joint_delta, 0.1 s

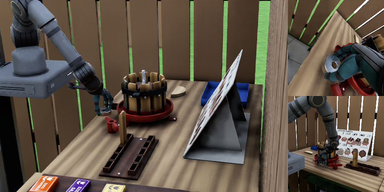R joints 58 49 33 114 21 37 -125, 393 -56 54, 0 2 -100, 26 97 2, 50, tips 13 11 105, 21 73 106, 5 73 105. Torso joints 575. Base. Camera 983 -1474 670, -27 90 -35, 96 27 -4

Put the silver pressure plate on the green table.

R481556474478503469469485t501516498i499493500m500491499 B500500500
